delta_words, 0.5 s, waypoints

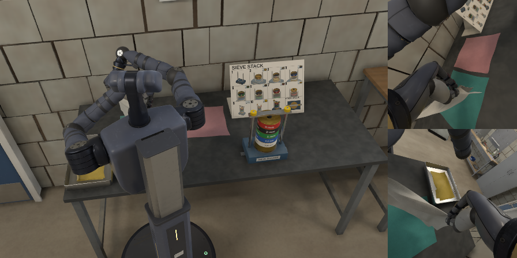R -436 1103 1422, -1 100 -2, -58 -2 -82, 0, tips 16 31 123, 18 45 124, 6 43 124, -10 43 56, -22 42 51. L -257 1104 1324, 2 100 2, -59 2 -81, 0, tips 15 -29 124, 19 -45 124, 6 -41 122, -10 -43 56, -22 -42 51. Base. Camera 1324, -2 69 72, 100 3 0

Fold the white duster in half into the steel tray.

R right 1 away 1 tipaway 0t501519494i502492496m499494496r500500500l501500500 L right 1 tipaway 0t502480494i502507497m499505497r500500500l501502501 B500500613
